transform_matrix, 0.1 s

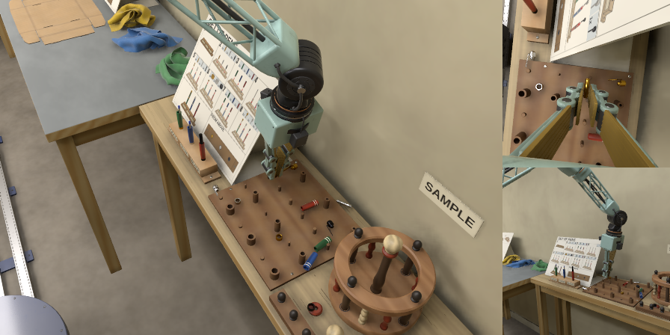R 893 -233 68, 1 22 -98, 100 -2 0, 10. Camera 453 -895 869, 35 61 -71, 87 -49 0
matrix: 0.019 1.000 0.006 0.893 0.976 -0.019 0.218 -0.233 0.218 0.002 -0.976 0.068; gripper: 0.010

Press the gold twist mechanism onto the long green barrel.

matrix: 0.337 0.939 0.067 0.885 0.920 -0.344 0.188 -0.237 0.200 -0.002 -0.980 0.093; gripper: 0.000
